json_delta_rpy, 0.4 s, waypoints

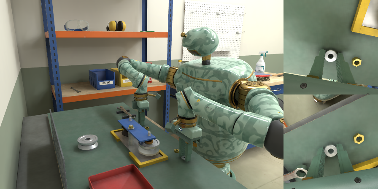R 360 -163 35, -1 1 -100, 20 98 1, 25. L 367 190 36, 0 0 -100, -4 -100 0, 23. Base. Camera 822 716 446, -45 -85 -26, -88 47 0

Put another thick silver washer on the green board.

{"right": {"position": {"x": 0.0, "y": 0.0, "z": -4.0}, "rotation": {"roll": 0.0, "pitch": -0.1, "yaw": 0.1}, "grip": 0.00}, "left": {"position": {"x": 0.0, "y": 0.0, "z": -4.0}, "rotation": {"roll": -0.1, "pitch": -0.2, "yaw": 0.0}, "grip": 0.00}, "base": {"forward": 0.4, "left": 0.4, "turn_left": 0.0}}
